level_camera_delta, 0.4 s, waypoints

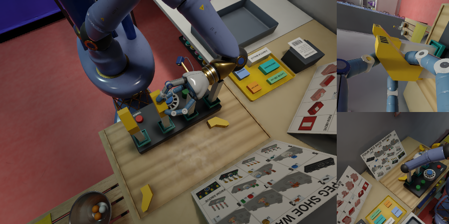R -41 461 227, -86 22 -46, 32 93 -15, 40, tips 0 -28 146, 26 14 146, -22 13 145. Base. Camera 726, -6 92 40, 100 6 0

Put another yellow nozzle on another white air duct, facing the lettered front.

R500501500500500500509t500496500i503502500m495504500 B500500500
